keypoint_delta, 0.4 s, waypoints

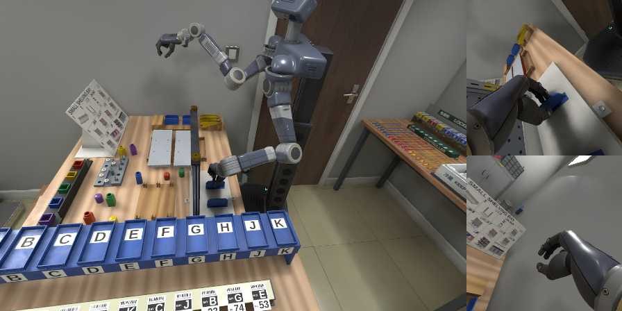R -347 356 1313, -40 88 26, -91 -40 -4, 14, tips 15 33 124, 24 62 125, 6 62 125, -10 40 66, -21 39 59. L -6 755 762, -27 96 -1, 10 2 -100, 18, tips 15 -30 124, 24 -63 126, 6 -63 125, -9 -40 65, -21 -38 60. Base. Camera 1610, 6 61 79, 100 -10 0

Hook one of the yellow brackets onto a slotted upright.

R509508506503502496495498498t500498501i500500500m500501500r500500500l500500500 L508455504497499504497499495t500500500i500500500m499500500r500500500l500500500 B500500500
